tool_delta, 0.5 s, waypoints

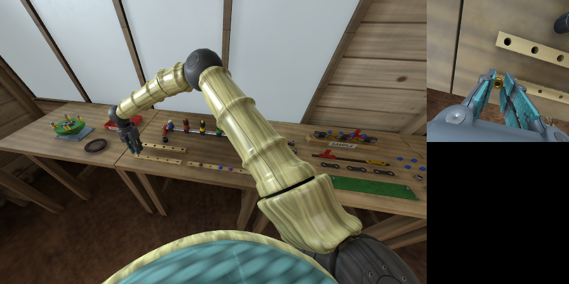R -434 608 587, 0 100 0, 98 0 -19, 20. Head -22 43. Camera 666, 0 69 73, 100 0 0

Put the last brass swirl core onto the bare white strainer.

R605545417500500500494
